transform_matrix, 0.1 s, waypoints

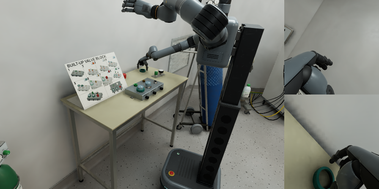R 660 -420 886, 0 -15 -99, 99 -16 2, 53, tips 17 -1 123, 28 94 125, 6 44 75, -13 40 67. L 494 165 1439, 74 -64 -21, -67 -67 -33, 96, tips 17 13 122, 29 -106 123, 6 -107 125, -18 -107 121. Base. Camera 31 1163 1493, 32 -82 -47, -92 -39 5
right matrix: 0.160 0.987 -0.001 0.660 0.977 -0.159 -0.146 -0.420 -0.144 0.023 -0.989 0.886; gripper: 0.053; thumb: 0.017 -0.001 0.123; index: 0.028 0.094 0.125; middle: 0.006 0.044 0.075; ring: -0.013 0.040 0.067
left matrix: -0.065 -0.669 0.740 0.494 -0.383 -0.668 -0.638 0.165 0.921 -0.325 -0.213 1.439; gripper: 0.096; thumb: 0.017 0.013 0.122; index: 0.029 -0.106 0.123; middle: 0.006 -0.107 0.125; ring: -0.018 -0.107 0.121
base: 0.000 0.000 0.000

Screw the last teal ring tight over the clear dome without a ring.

right matrix: 0.160 0.987 -0.001 0.661 0.977 -0.159 -0.146 -0.422 -0.144 0.023 -0.989 0.870; gripper: 0.045; thumb: 0.017 0.005 0.123; index: 0.028 0.089 0.125; middle: 0.006 0.044 0.074; ring: -0.013 0.040 0.065
left matrix: -0.065 -0.669 0.740 0.495 -0.383 -0.668 -0.638 0.166 0.922 -0.325 -0.213 1.439
